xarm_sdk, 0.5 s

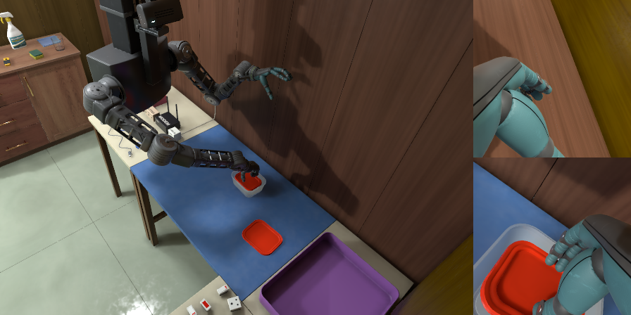R 554 129 70, 1 0 -100, 30 95 1, 48, tips 15 16 125, 23 79 126, 6 79 126, -10 40 66. L 590 242 557, 88 -28 -38, -43 -10 -90, 96, tips 15 12 123, 21 -106 124, 4 -106 125, -13 -107 122. Base. Camera 1040 -880 1312, -35 62 -70, 84 54 6
right.set_servo_cartesian([553.8, 128.8, 69.8, 179.7, 0.2, 162.3])
right.set_gripper_position(423)
right.move_thumb(14.6, 16.4, 125.4)
right.move_index(23.1, 79.2, 125.8)
right.move_middle(6.3, 79.1, 125.9)
right.move_ring(-9.8, 40.4, 66.0)
left.set_servo_cartesian([589.5, 241.9, 556.8, -113.2, -12.1, -102.6])
left.set_gripper_position(850)
left.move_thumb(15.0, 12.0, 123.1)
left.move_index(21.1, -105.7, 124.2)
left.move_middle(4.0, -106.2, 125.3)
left.move_ring(-12.6, -106.9, 121.5)
base.move(0.0, 0.0, 0.0)

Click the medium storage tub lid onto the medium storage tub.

right.set_servo_cartesian([555.1, 128.2, 81.8, 179.5, 0.3, 162.2])
right.set_gripper_position(416)
right.move_thumb(14.7, 15.5, 124.4)
right.move_index(24.1, 78.1, 124.8)
right.move_middle(6.3, 78.1, 124.9)
right.move_ring(-9.8, 40.6, 66.1)
left.set_servo_cartesian([589.9, 241.7, 557.1, -113.1, -12.1, -102.6])
